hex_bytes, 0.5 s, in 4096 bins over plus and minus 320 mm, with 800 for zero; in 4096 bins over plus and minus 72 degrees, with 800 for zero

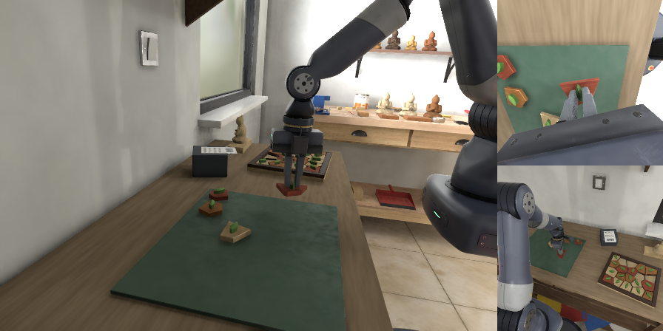R 116 251 684, 0 100 -1, 100 0 5, 12. Base. Camera 344, 2 30 95, 100 -5 0

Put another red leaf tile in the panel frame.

B548258038017FD58FFFF800800800
